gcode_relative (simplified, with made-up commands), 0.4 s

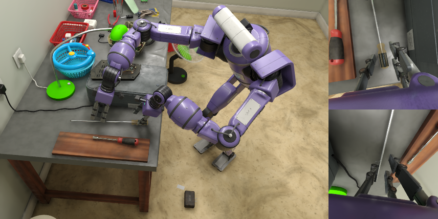R 780 -319 59, 41 0 -91, 62 73 28, 22. L 620 -170 64, 19 -41 -89, -63 -75 20, 46. Camera 1153 525 1141, -47 -46 -75, -75 66 6

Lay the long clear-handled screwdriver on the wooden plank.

T1 G91 G1 X-1.0 Y-1.6 Z-28.5
T2 G91 G1 X-1.1 Y-2.0 Z-28.2 A0.2 B-0.1 C0.1 S46.0
